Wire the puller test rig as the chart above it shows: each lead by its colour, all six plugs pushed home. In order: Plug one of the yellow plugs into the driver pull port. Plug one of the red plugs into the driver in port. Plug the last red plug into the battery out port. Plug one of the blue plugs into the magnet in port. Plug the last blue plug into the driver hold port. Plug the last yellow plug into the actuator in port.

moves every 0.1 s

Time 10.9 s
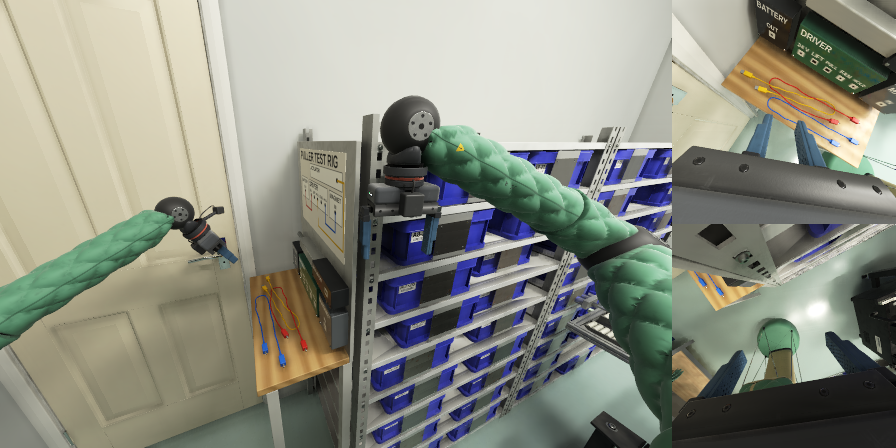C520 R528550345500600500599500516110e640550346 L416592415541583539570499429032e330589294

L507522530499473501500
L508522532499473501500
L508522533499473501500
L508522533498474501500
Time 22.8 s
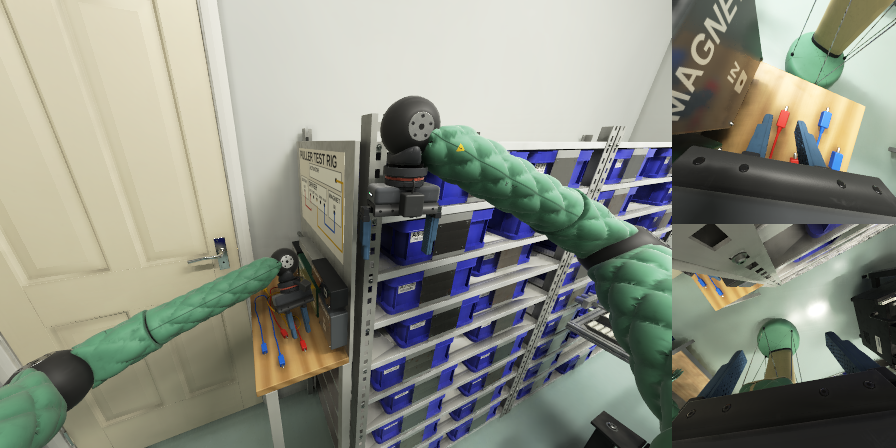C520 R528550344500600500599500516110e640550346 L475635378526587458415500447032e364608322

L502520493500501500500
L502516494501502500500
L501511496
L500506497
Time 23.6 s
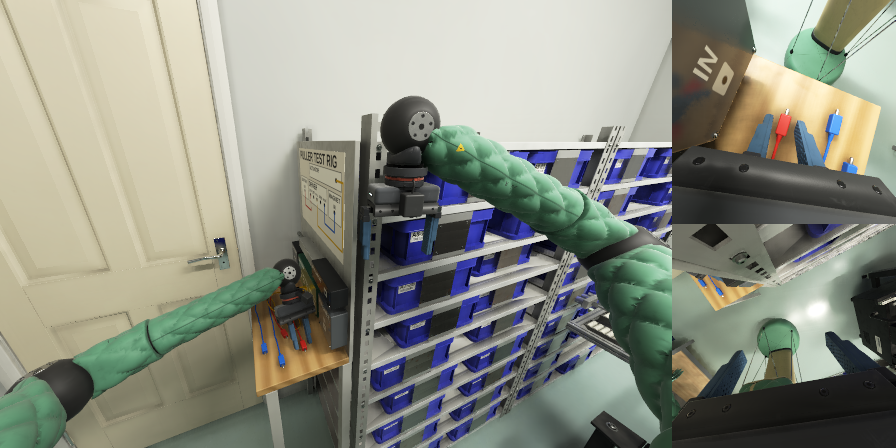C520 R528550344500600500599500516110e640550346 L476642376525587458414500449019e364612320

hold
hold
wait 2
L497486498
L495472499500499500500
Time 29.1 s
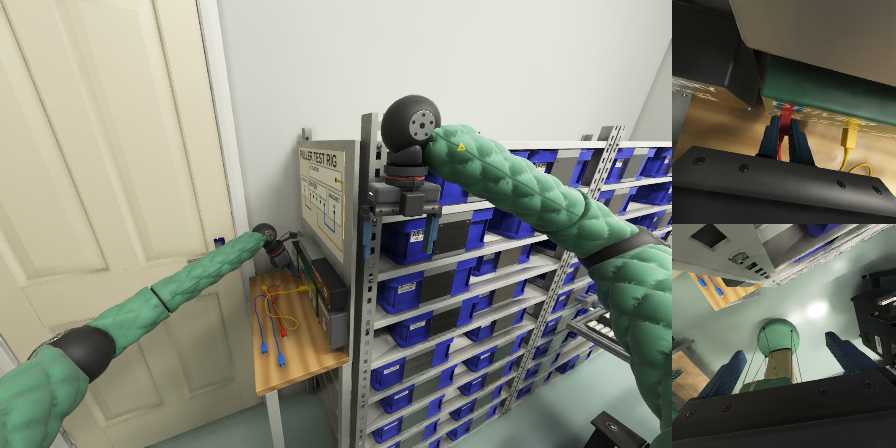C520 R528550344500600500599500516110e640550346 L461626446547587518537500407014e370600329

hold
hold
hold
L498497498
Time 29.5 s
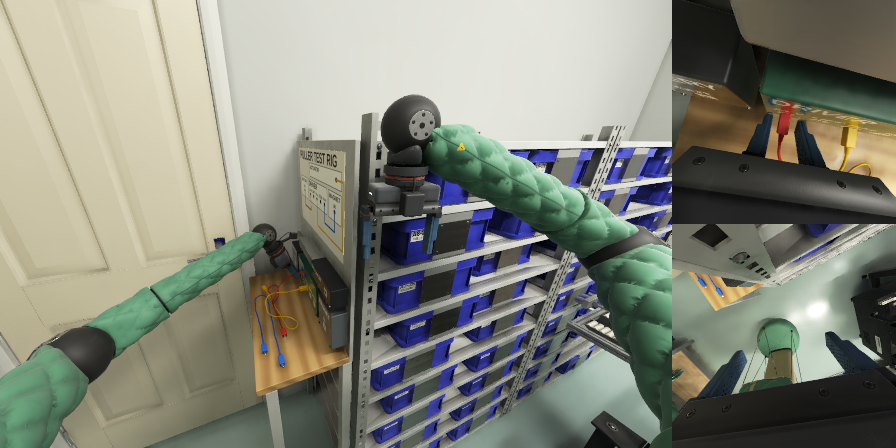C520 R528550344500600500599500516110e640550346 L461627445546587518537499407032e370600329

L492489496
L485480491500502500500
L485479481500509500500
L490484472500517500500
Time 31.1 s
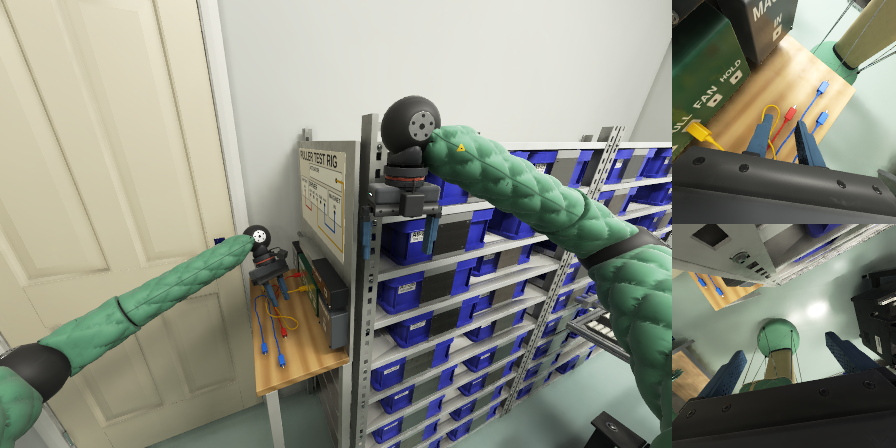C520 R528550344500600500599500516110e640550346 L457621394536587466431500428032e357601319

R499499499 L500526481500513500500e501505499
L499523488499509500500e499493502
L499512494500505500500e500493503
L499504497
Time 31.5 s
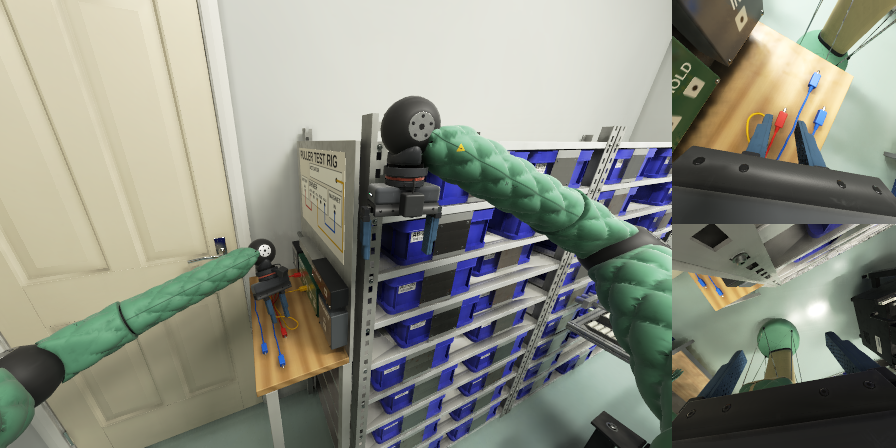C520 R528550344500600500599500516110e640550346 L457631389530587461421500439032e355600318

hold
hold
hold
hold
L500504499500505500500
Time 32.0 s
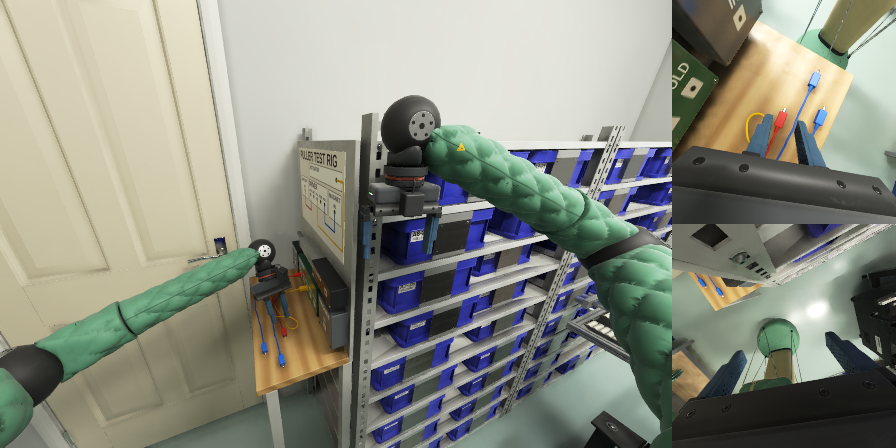C520 R528550344500600500599500516110e640550346 L457631389530587461421500439032e355600318

L501509498500510500500
L503515497500512500500
L503518496500511500500e510497509
L502519496500507500500e505491507
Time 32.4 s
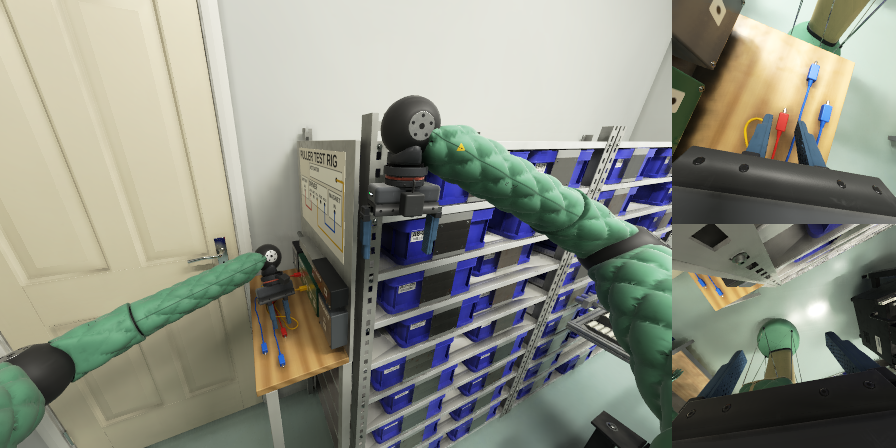C520 R528550344500600500599500516110e640550346 L458637388524587457412500452032e358601320

L500514497e503494504
L499509496500501500500
hold
hold
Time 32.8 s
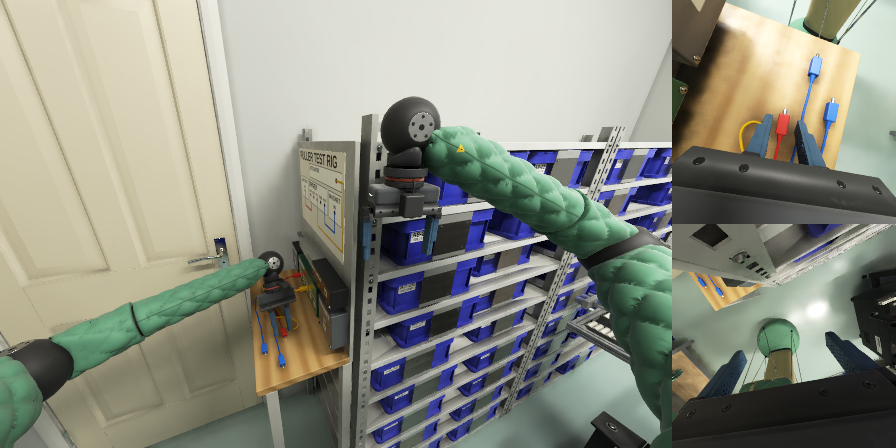C520 R528550344500600500599500516110e640550346 L458642387523587456411500454032e358599320

L500498499500500500468
hold
hold
hold
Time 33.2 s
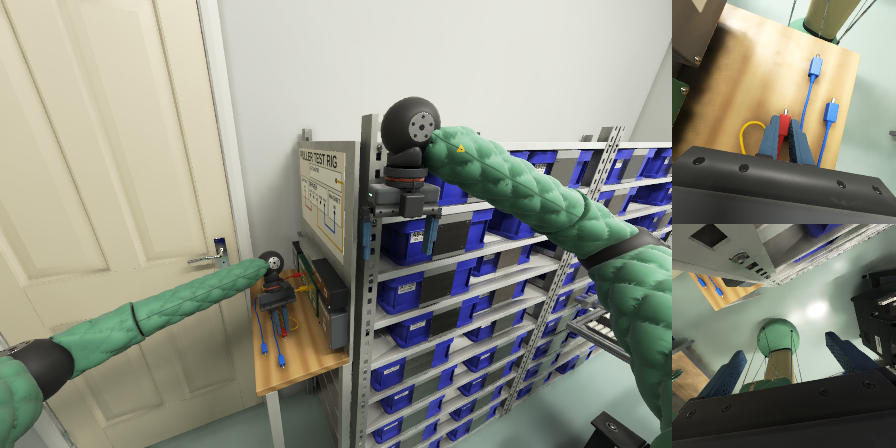C520 R528550344500600500599500516110e640550346 L458642387523587456411500454014e358599321

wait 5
L499499498
hold
hold
L499499499
L499496499
L499484499
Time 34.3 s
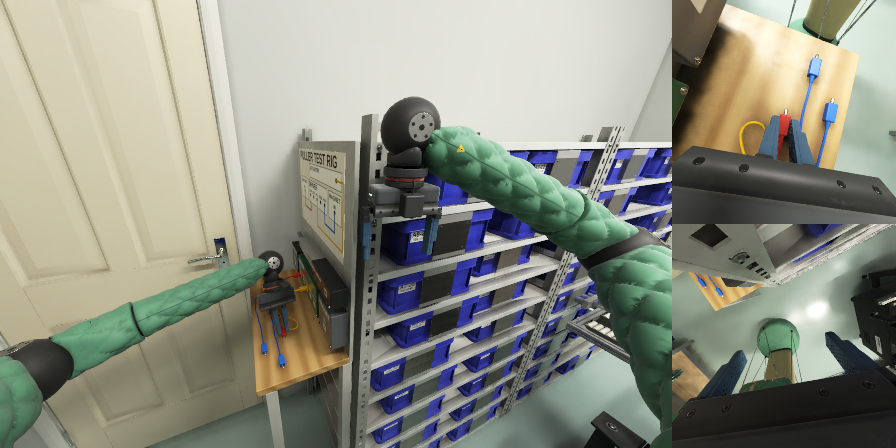C520 R528550344500600500599500516110e640550346 L458641387523587456411500454014e358599320

L497470499500498500500
L488461502500492500500
L476458505500485500500e483484491
L465464509500479500500e476485484
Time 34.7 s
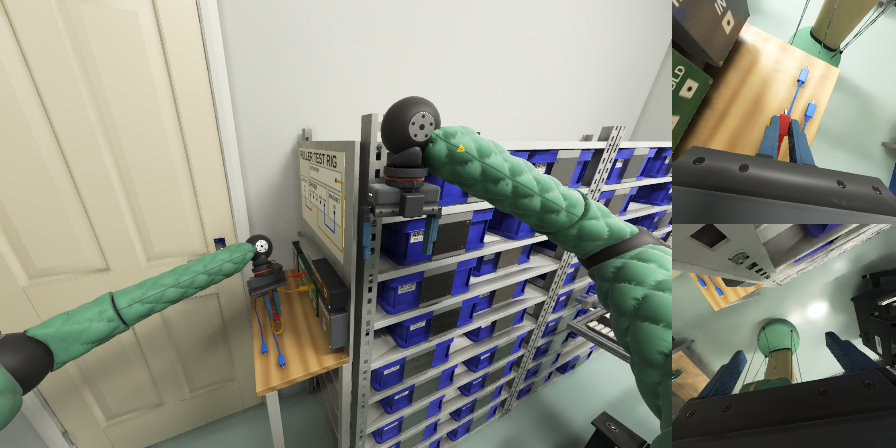C520 R528550344500600500599500516110e640550346 L453627389527587459417500444014e352593318

L459474516500475499500e476490481
L459483530500473499500e484492487
L465490542500474500500
L469494552500475500500
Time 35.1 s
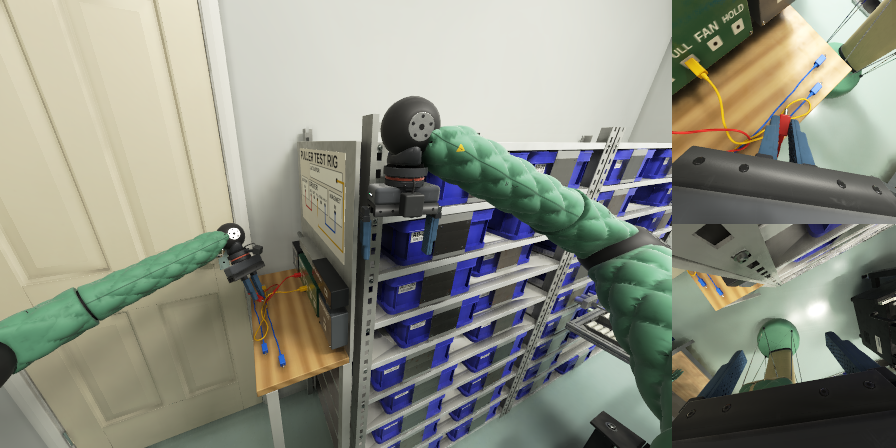C520 R528550345500600500599500516110e640550346 L436619404543586473448500415014e345588312

L475497556500477500500
L485498559501476501500e521496521
L497498561501474501500e527494526
L512498560501473500500e533496529
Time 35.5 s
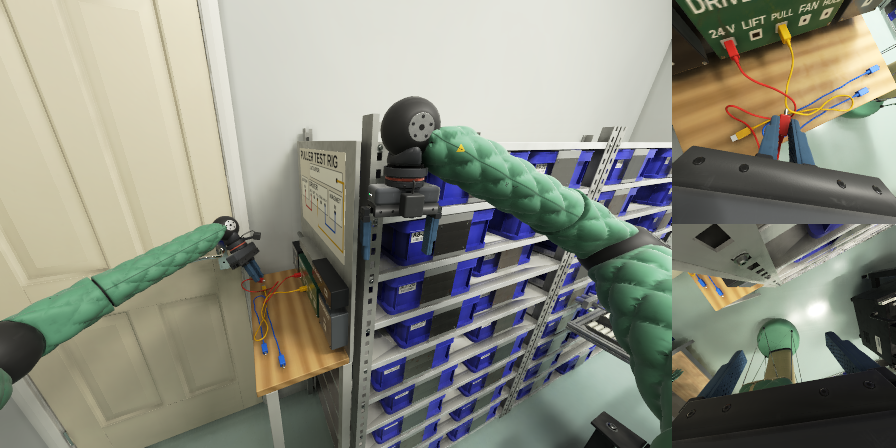C520 R528550344500600500599500516110e640550346 L431619429549586490481499402014e351586318

L523499559501472500500
L528499558501472501500
L527500556501473501500
L526506552502477500500e545498530
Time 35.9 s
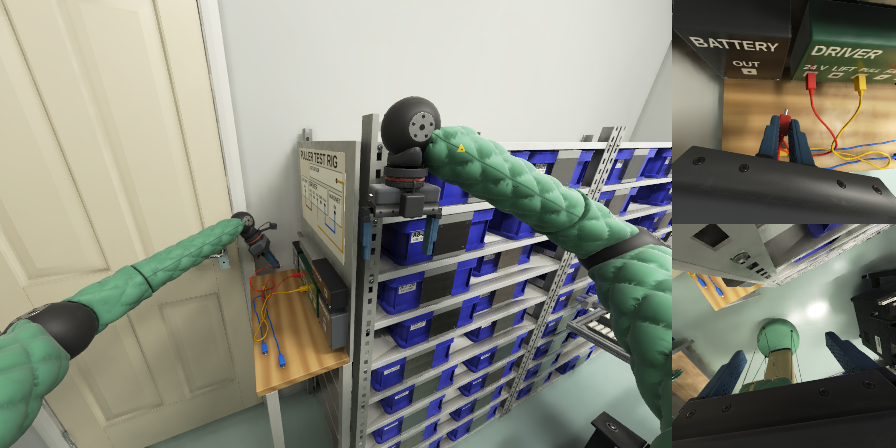C520 R528550344500600500599500516110e640550346 L439619451550587507516498401014e365585329

L522513545502482500500e545500528
L516515534501487500500
L513514524501491500500
L506508511
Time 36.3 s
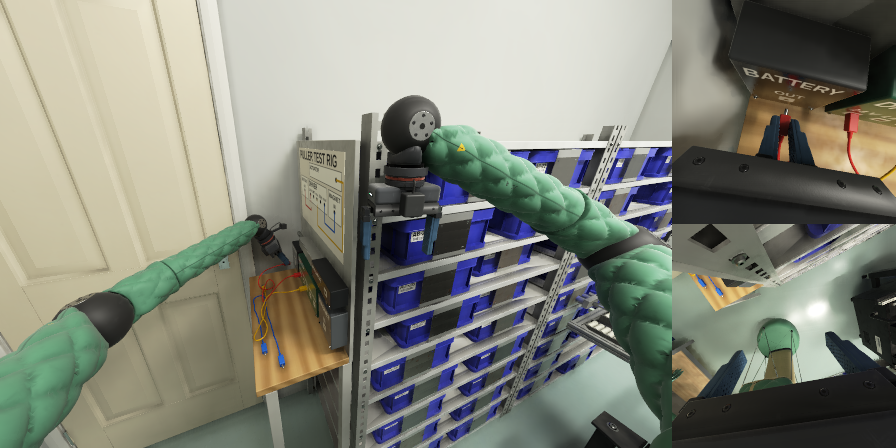C520 R528550344500600500599500516110e640550345 L447626467547586518537499407014e378585337

hold
L500498499
hold
hold
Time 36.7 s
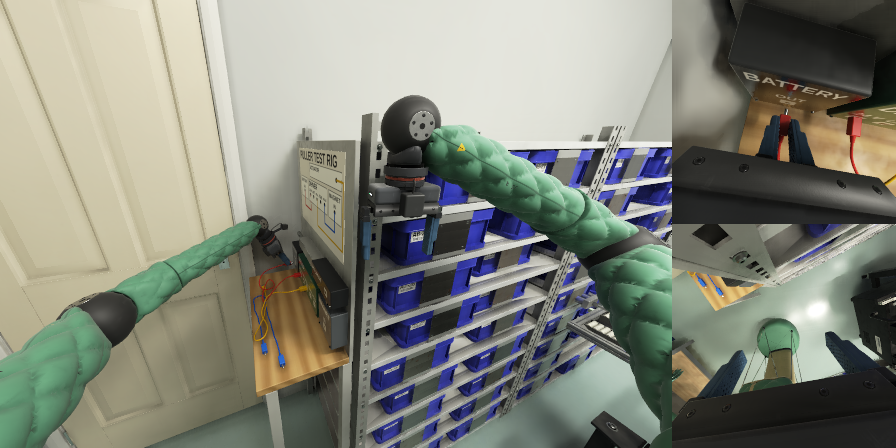C520 R528550344500600500599500516110e640550346 L447626468547586519537500407014e379585338

L502498500
L504498500
L505498500500500501500
L504498501
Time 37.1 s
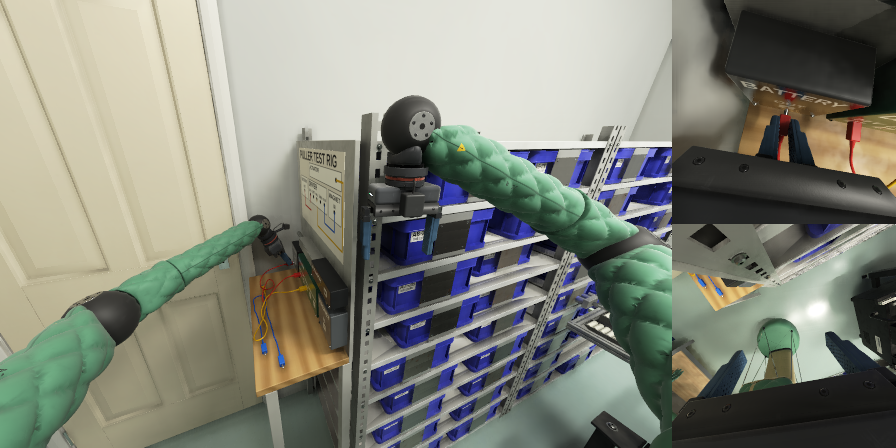C520 R528550344500600500599500516110e640550345 L449626469546587518537500407014e380585338

L505498501
L505498500
L506498501
L507498501
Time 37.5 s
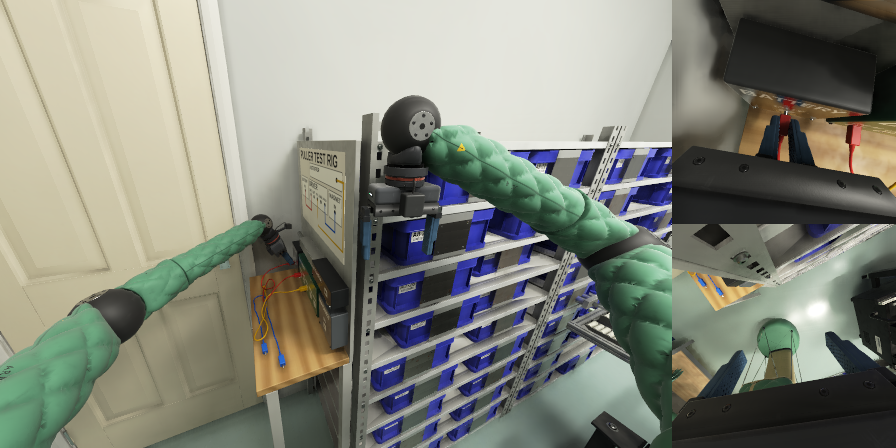C520 R528550344500600500599500516110e640550346 L451626469546587518537500407014e382584339

L508498502
L508498502
L509498502
L509498502
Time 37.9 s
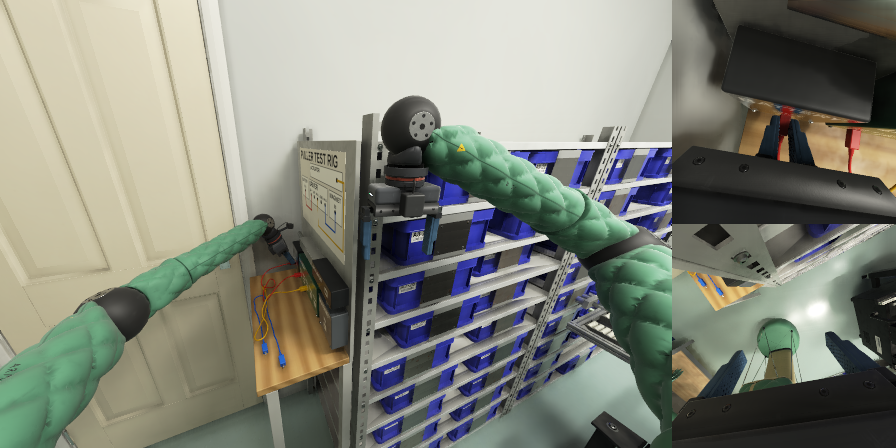C520 R528550344500600500599500516110e640550346 L452626470545587517537500407014e384584341

L511498503
L500499498501500499500
hold
hold
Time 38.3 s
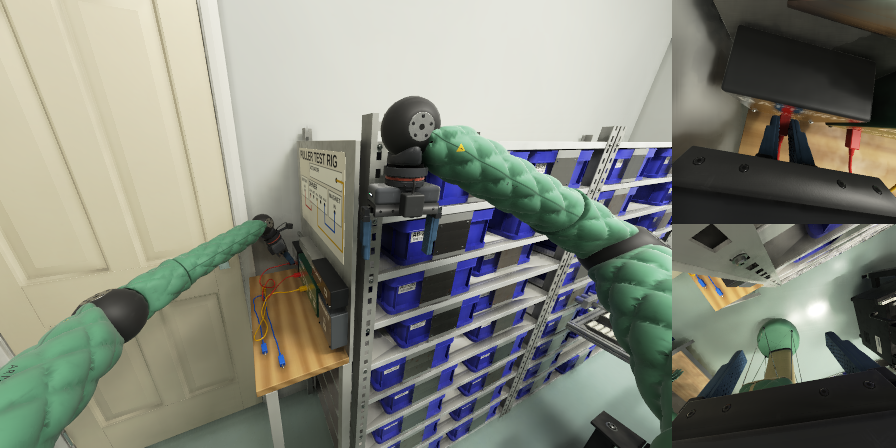C520 R528550344500600500599500516110e640550346 L452626470546587518537500407014e384585340

L502498499
hold
hold
L500498498501500498500
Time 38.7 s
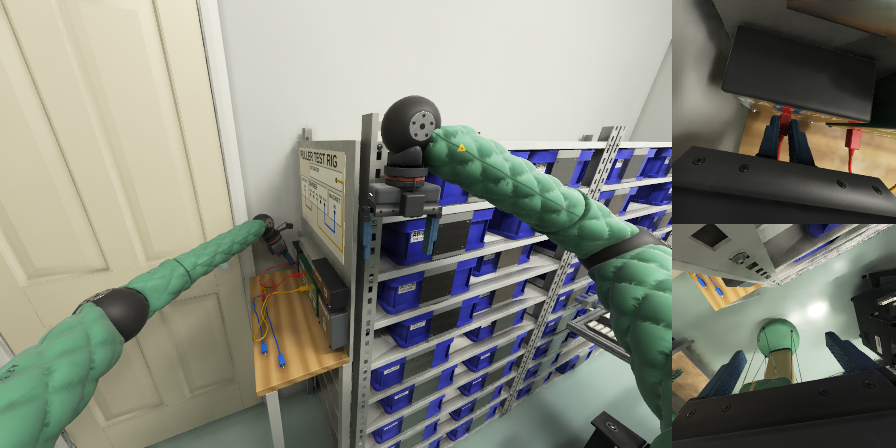C520 R528550344500600500599500516110e640550346 L452626470545587518537500407014e384584340

L499498498
hold
hold
L499498498500500500518
hold
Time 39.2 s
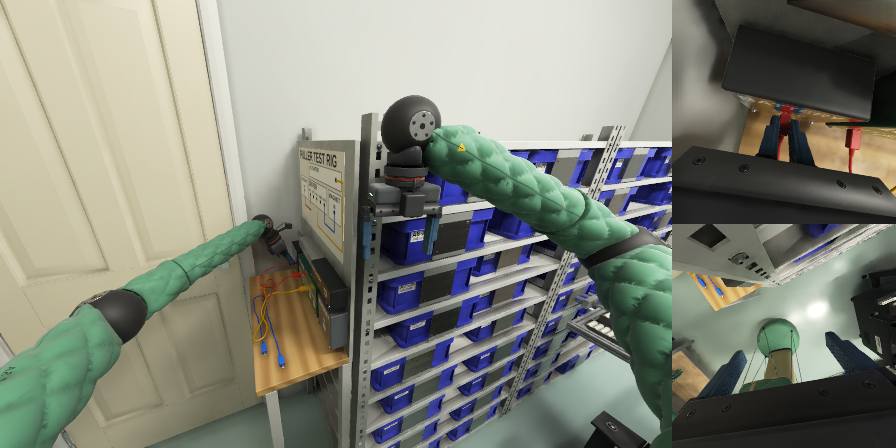C520 R528550344500600500599500516110e640550345 L451626470546587518537500407014e383585339

hold
hold
L494493496
L487482492
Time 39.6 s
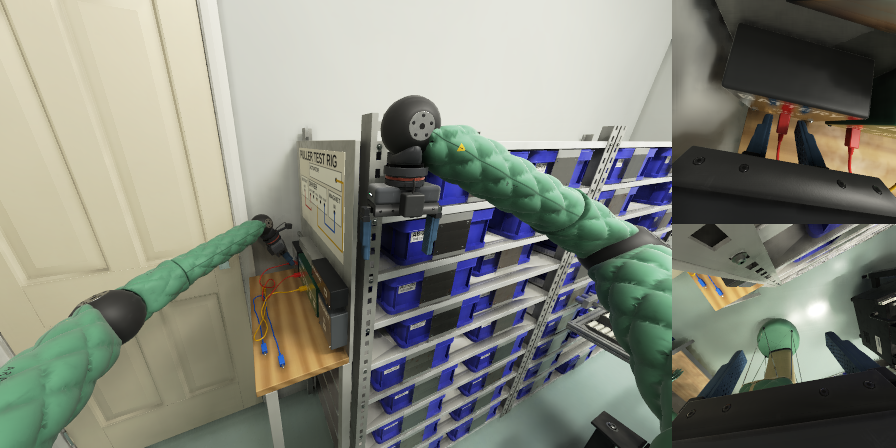C520 R528550344500600500599500516110e640550345 L451625469546587518537500407032e382585339

L485478480500506500500
L493482461500516500500e483500491
L501490447500523500500e480506488
L507496442500527500500e484510489
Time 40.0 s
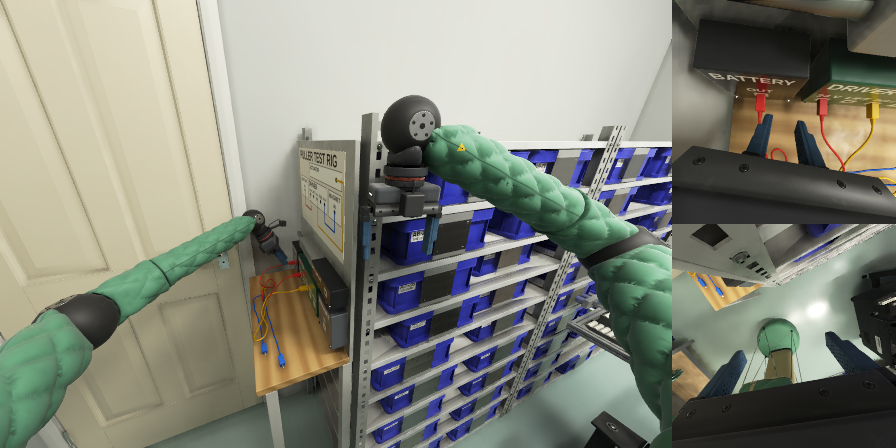C520 R528550344500600500599500516110e640550346 L448618455549587510519501402032e371584333

L509499441499528500500e487511489
L510500439499529500500e488509490
L510500438499528500500e489510490
L510500435499527500500e489510490
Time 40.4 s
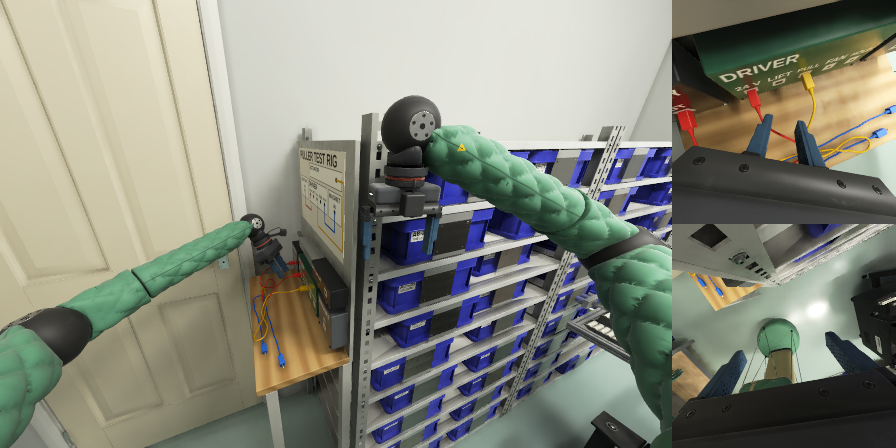C520 R528550344500600500599500516110e640550346 L452619431548587490479501402032e362587327

L510499433499527500500e488509489
L510499434499526500500e489509489
L510500433499525500500e491508491
L510499434499525500500e492508491
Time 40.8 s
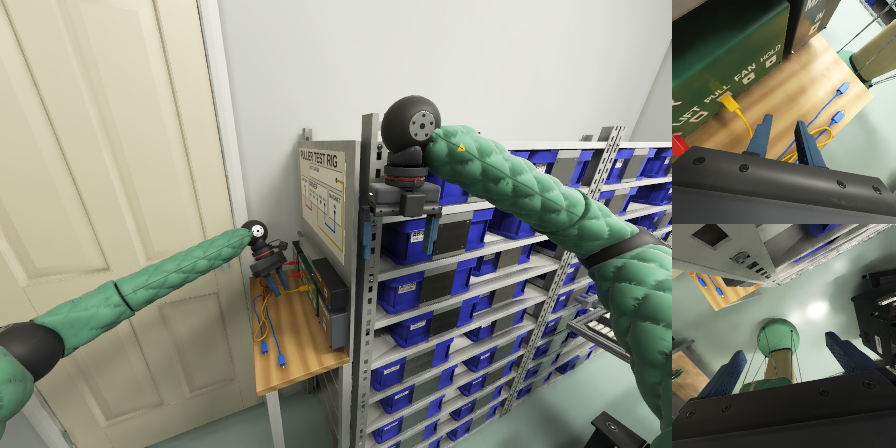C520 R528550344500600500599500516110e640550346 L456619403541587473445500417032e355590321

L509500435499525500500e493507492
L509501436499525500500e495506494
L507508442499523500500
L506519452499520500500
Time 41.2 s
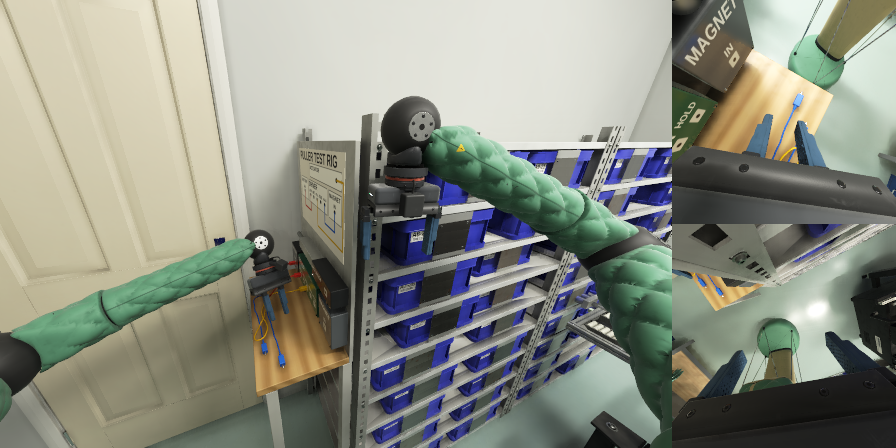C520 R528550344500600500599500516110e640550346 L460620377529588461419500441032e350592316

L504526464499516500500
R499499499 L503527474499513500500
L501519485499508500500
L501507493
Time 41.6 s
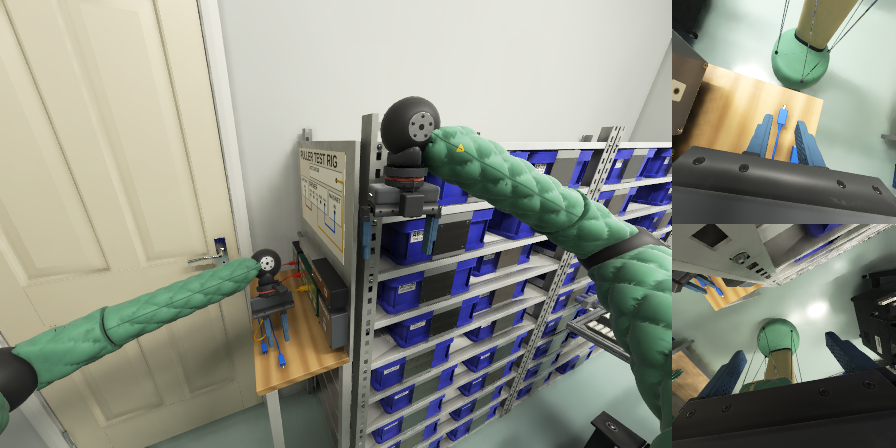C520 R528550345500600500599500516110e640550346 L461631366521587456410499457032e350598314

L500501497500501500500
hold
hold
L500507497
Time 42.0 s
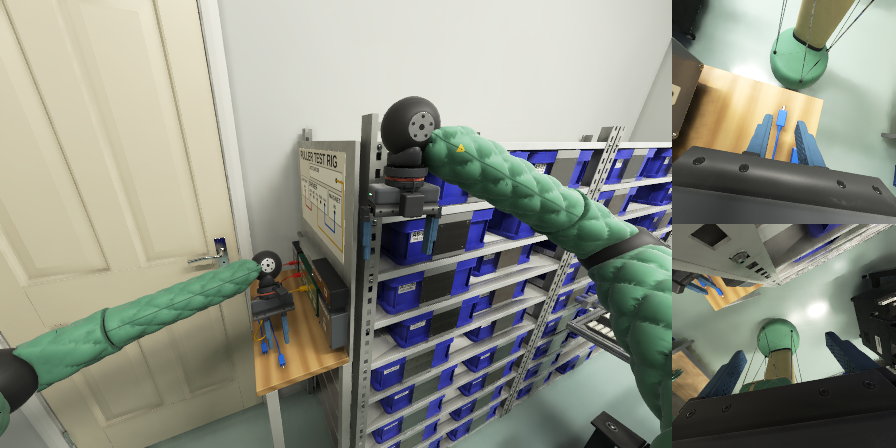C520 R528550345500600500599500516110e640550346 L461631366520587455409499457032e350598314

L501515495
L502520494e502510498
L502518495e502508499
L501516495e502508499
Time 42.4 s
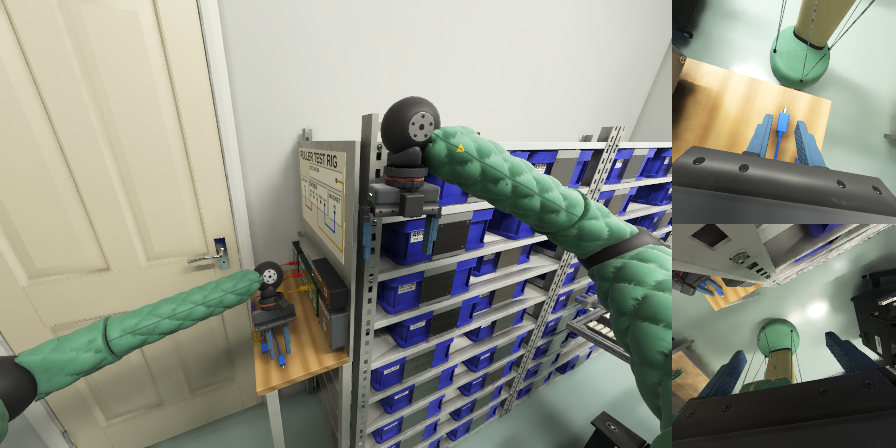C520 R528550345500600500599500516110e640550346 L462640364520587455409499458032e350601313

L500512496
L500506497
hold
hold
L499498499500501500468
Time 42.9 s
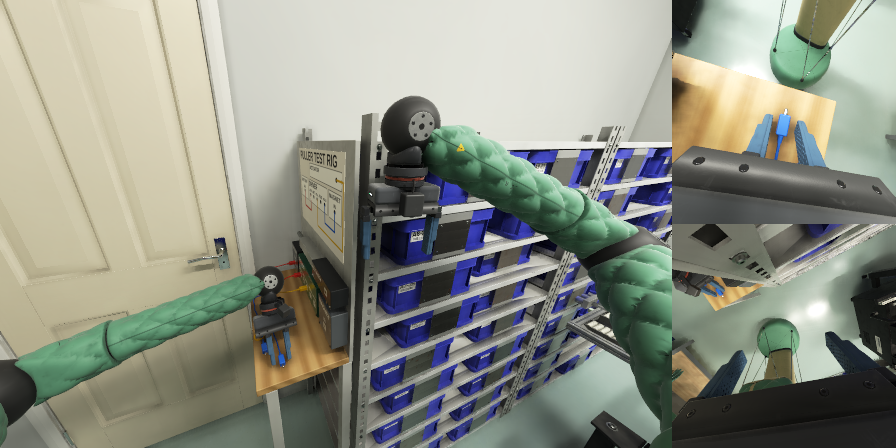C520 R528550345500600500599500516110e640550346 L462642363520587455410499457032e350603312

hold
hold
L500499499
hold
hold
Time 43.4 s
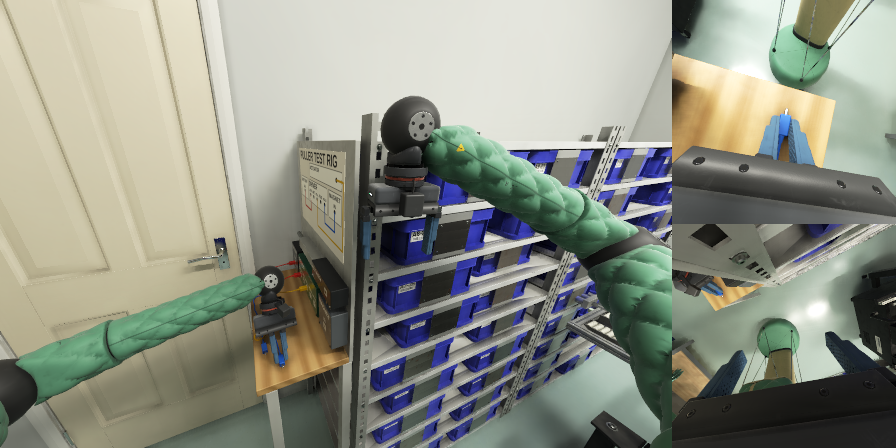C520 R528550345500600500599500516110e640550346 L462642363520587455409499458014e350603313

hold
hold
L500486499
L500472499501498499500
L503464501501492499500
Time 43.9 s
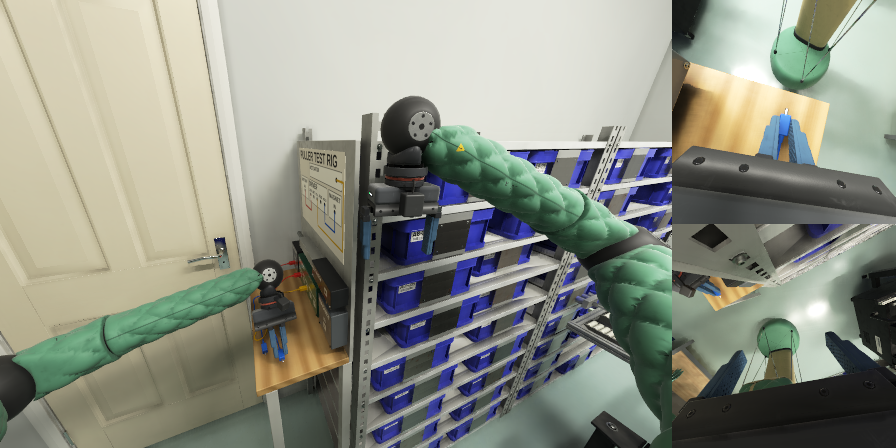C520 R528550345500600500599500516110e640550346 L462635363522587456410500456014e350601313

L507466502500486500500
L510476503499480500500e497493500
L512488504500475500500
L512495505500473499500
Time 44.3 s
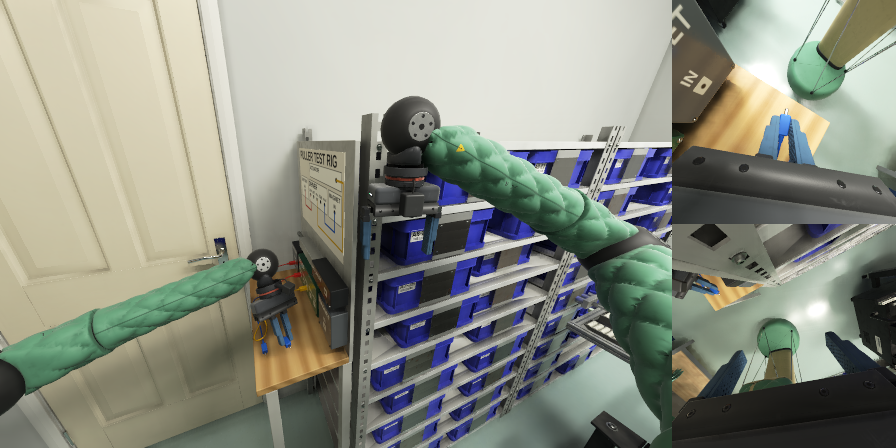C520 R528550345500600500599500516110e640550346 L467627365534587465428500431014e348597312

L512496505500474499500
L511497505500474499500
L509497505500473499500
L508498504500474499500e493501492
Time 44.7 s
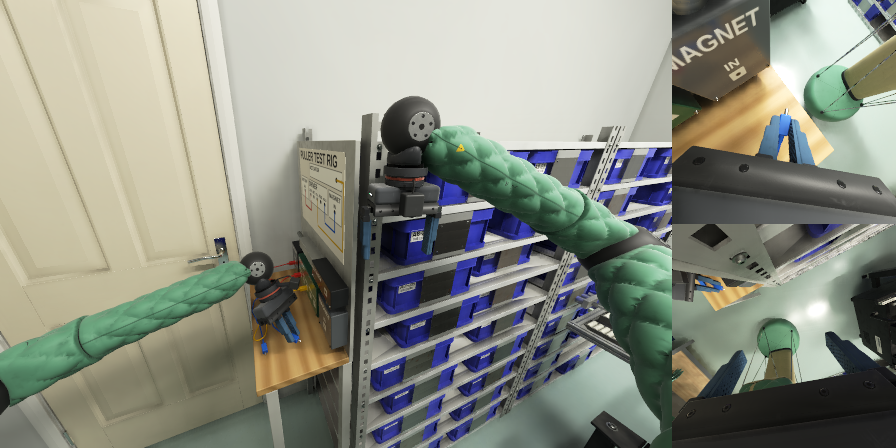C520 R528550345500600500599500516110e640550346 L471627368544587478455500411014e345599309

L508498504501473500500
L507498504501474500500
L506499505500474499500
L506499505500474499500
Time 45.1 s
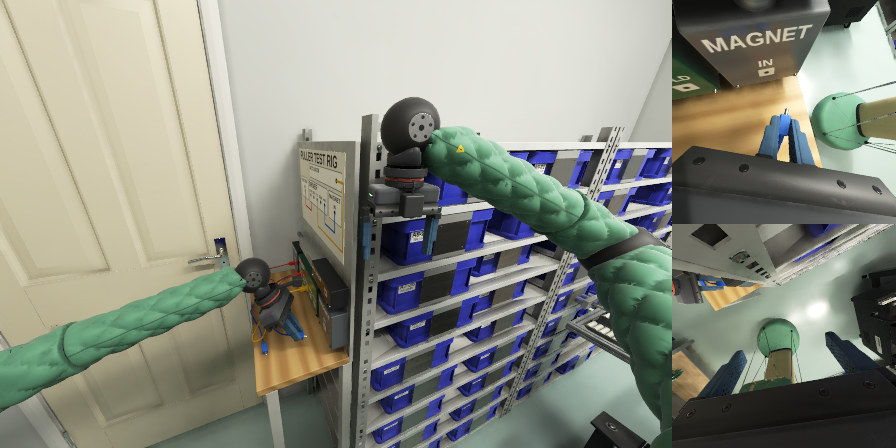C520 R528550345500600500599500516110e640551346 L475627371550587499498500400014e342599306

L507499505500474500500
L511498506500476500500
L515498507500480500500
L519499508500485500500
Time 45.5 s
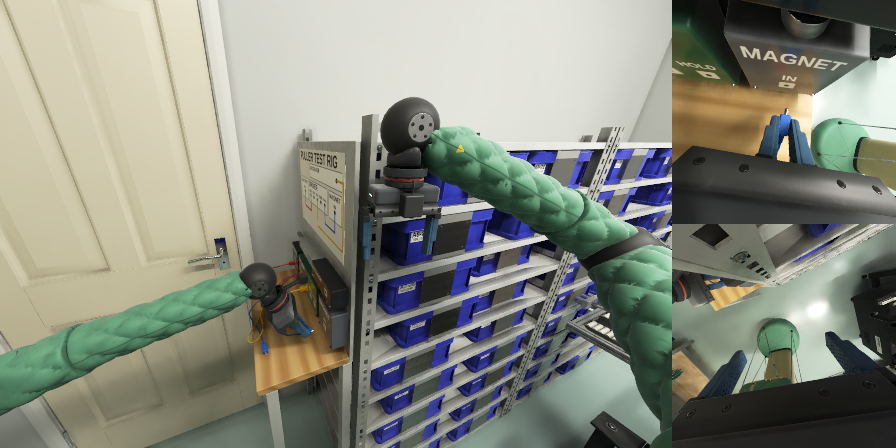C520 R528550345500600500599500516110e640551346 L480627374548587515530500405014e343600307

L521499508500489499500
L515499505500494499500
Le506499506
hold
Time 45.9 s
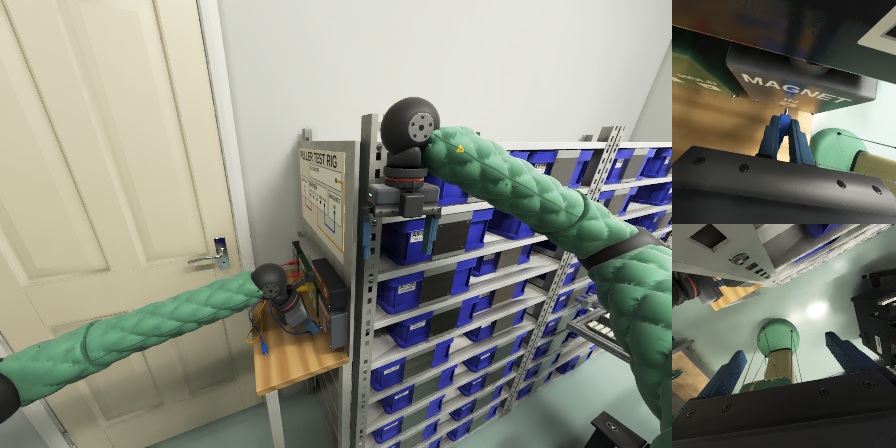C520 R528550345500600500599500516110e640550346 L485627376547586518537499407014e348601311

hold
L499498499500500500500
hold
hold
hold
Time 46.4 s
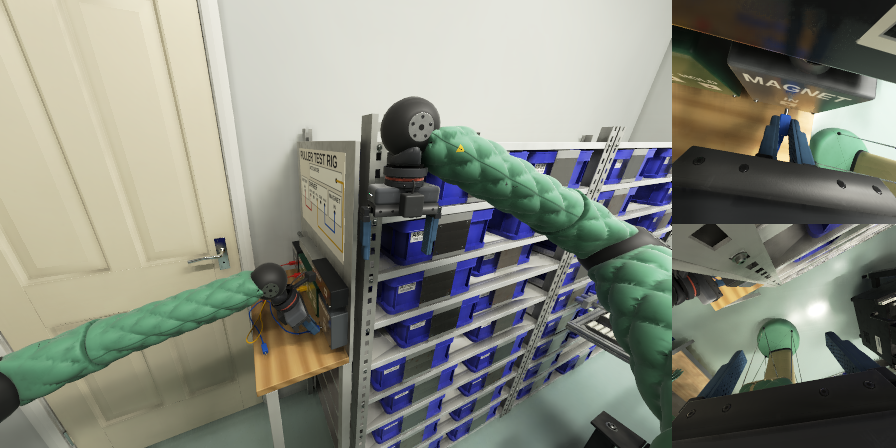C520 R528550345500600500599500516110e640550346 L485627376547586518537499407014e348600311

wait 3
L501499499
L503499500
L504499501
L505498501
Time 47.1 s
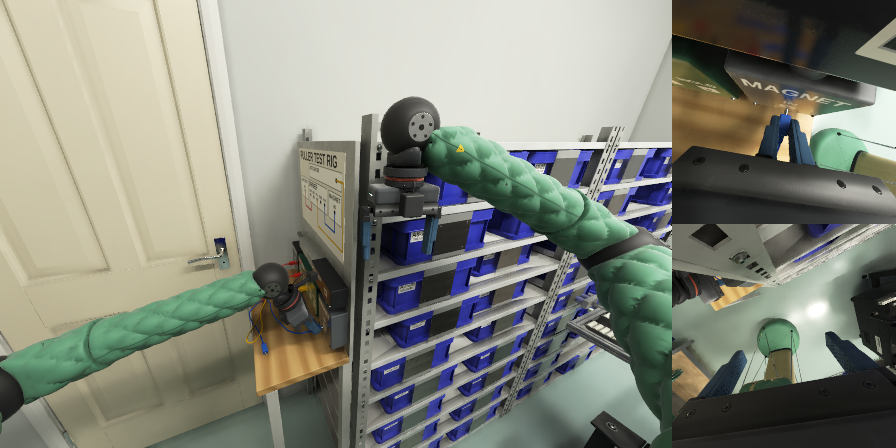C520 R528550345500600500599500516110e640550346 L486627376547586518537499407014e349600312

L505498501
L505499501
L506499501
L507499501
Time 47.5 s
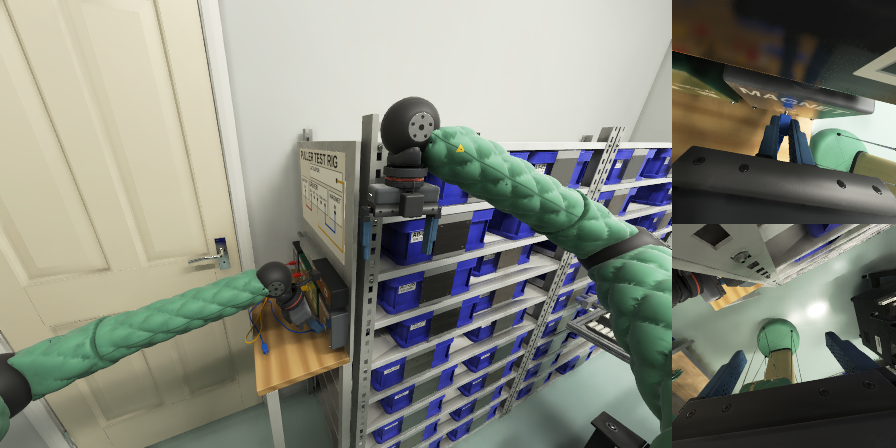C520 R528550345500600500599500516110e640550346 L488627377547587518537499407014e351600314

L508499502
L509499502
L509499502
L500499499
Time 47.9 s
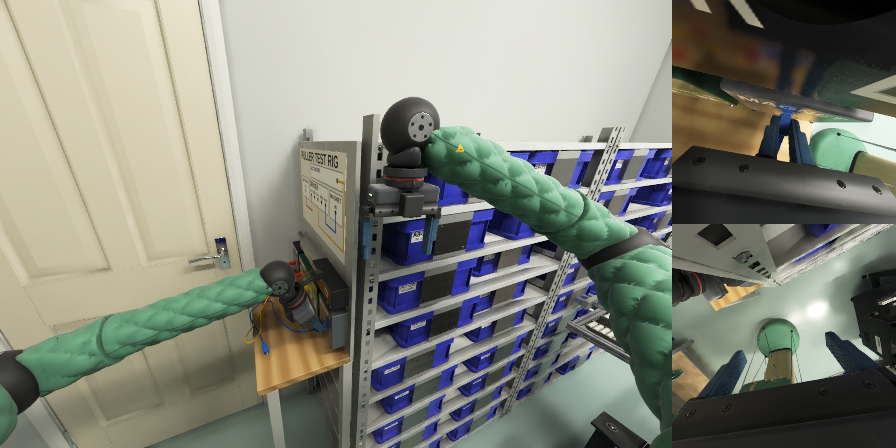C520 R528550345500600500599500516110e641551346 L489627378546587517537499407014e353600316

L500499499501500499500
hold
hold
hold
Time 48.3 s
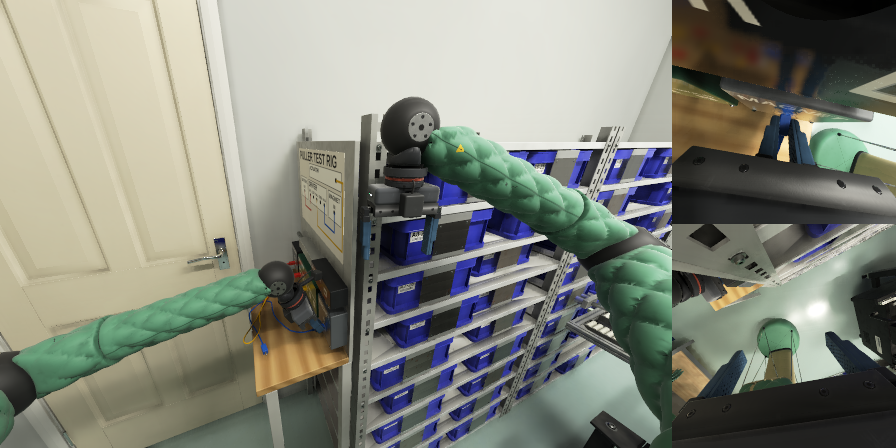C520 R528550345500600500599500516110e640550346 L488627377546587518537499407014e351600315

hold
L500499499
L499499498
L498499498
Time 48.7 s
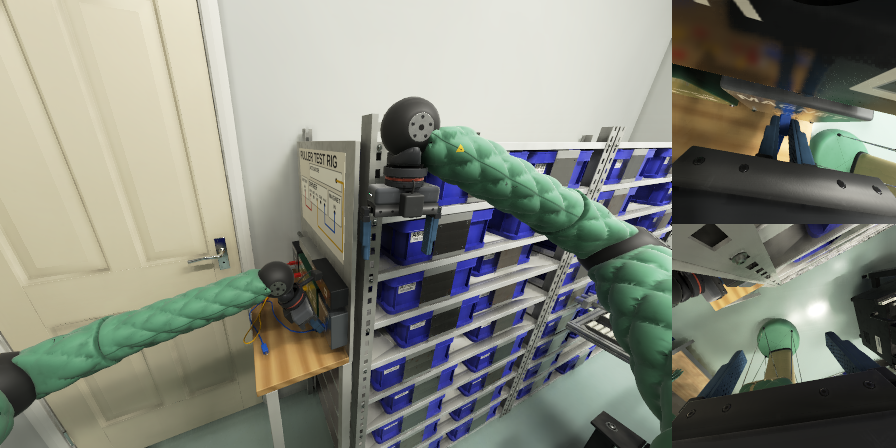C520 R528550345500600500599500516110e640550346 L489627377546587518537500407014e351600314

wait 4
L499498499500500500500
hold
hold
hold
L499499499
hold
hold
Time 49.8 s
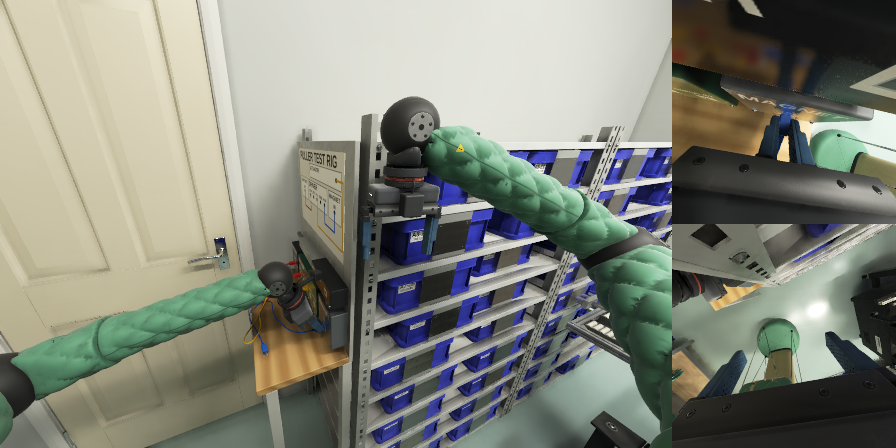C520 R528550345500600500599500516110e640550346 L489627377547586518537499407014e351601314

hold
L499499499500500500518
hold
hold
hold
